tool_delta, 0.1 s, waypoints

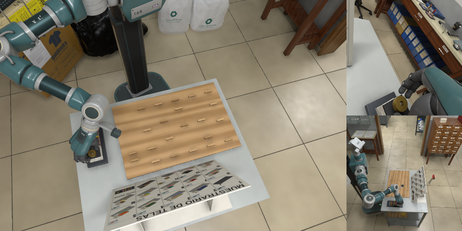R -280 863 249, -1 100 -1, -61 -2 -79, 34, tips 15 22 124, 24 71 125, 6 71 126, -10 40 66, -21 39 60. Base. Camera 946, 3 90 43, 100 -3 0

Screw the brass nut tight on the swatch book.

R499501501500500425501t500500500i500500500m500499500r500500500l499501499 B500500500
